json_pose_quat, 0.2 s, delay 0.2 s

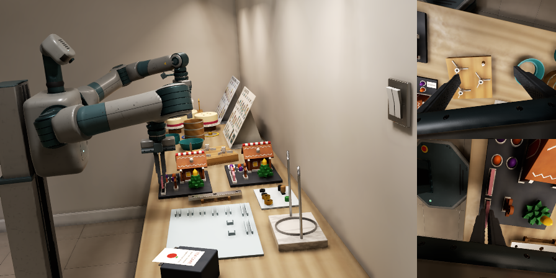R 411 -52 66, 0 0 -100, 100 -5 0, 6. L 553 451 226, 0 0 -100, -28 96 0, 128. Base. Camera 411 -1873 643, 10 97 -23, 99 -13 -8
{"right": {"position": [0.411, -0.052, 0.066], "rotation": [0.002, 0.726, 0.688, 0.000], "gripper": 0.006}, "left": {"position": [0.553, 0.451, 0.226], "rotation": [0.001, 0.140, -0.990, 0.001], "gripper": 0.128}, "base": [0.000, 0.000, 0.000]}

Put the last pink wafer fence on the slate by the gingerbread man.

{"right": {"position": [0.411, -0.053, 0.055], "rotation": [0.000, 0.724, 0.690, 0.003], "gripper": 0.005}, "left": {"position": [0.553, 0.451, 0.225]}, "base": [0.000, 0.000, 0.001]}
